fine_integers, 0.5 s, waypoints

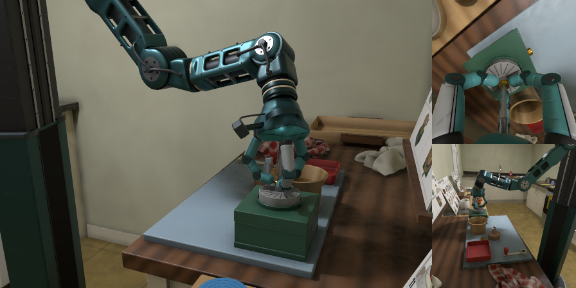R 507 -325 123, 0 0 -100, -11 99 0, 21, tips 0 -19 136, 15 9 136, -17 10 136. Base. Camera 411 -966 380, -3 96 -27, 100 2 -2
50667,-32549,12260,-1732,31368,0,2084,0,-1927,13606,1537,887,13584,-1658,957,13575,0,0,0

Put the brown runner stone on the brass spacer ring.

50663,-32568,14823,-1729,31371,4,2661,0,-2113,13598,1837,1087,13584,-1914,1047,13666,10,0,-5
